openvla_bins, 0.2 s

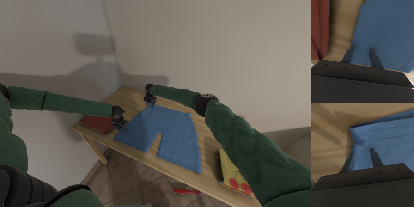R -44 32 1052, -1 75 66, 93 24 -27, 44. L -255 213 845, 0 75 66, 93 24 -27, 44. Base. Camera 1552, 0 -75 -66

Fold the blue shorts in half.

127 130 131 128 128 128 102 129 131 130 128 128 128 102 128 128 128
